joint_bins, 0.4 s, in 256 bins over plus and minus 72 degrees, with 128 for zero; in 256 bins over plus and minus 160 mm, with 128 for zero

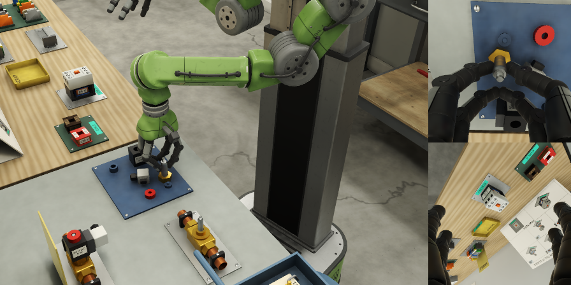R joints 90 -41 35 135 150 148 22, 196 -422 271, 46 -22 -86, 84 43 34, 126, tips 18 -74 147, 18 74 147, -18 74 147, -18 -74 147. L joints -39 7 14 73 141 117 -15, 410 -71 50, 0 0 -100, 97 -26 0, 10, tips 18 13 146, 18 -13 146, -18 -5 145, -18 5 145. Torso joints 813. Base. Camera 1005 664 830, -58 -54 -61, -68 73 0

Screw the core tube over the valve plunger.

128 128 128 128 128 128 128 255 128 128 128 128 128 128 128 128 128 128 128 128 129 126 132 132 123 136 124 0 128 128 128 128 128 128 128 128 128 128 128 128 128 128 128 128
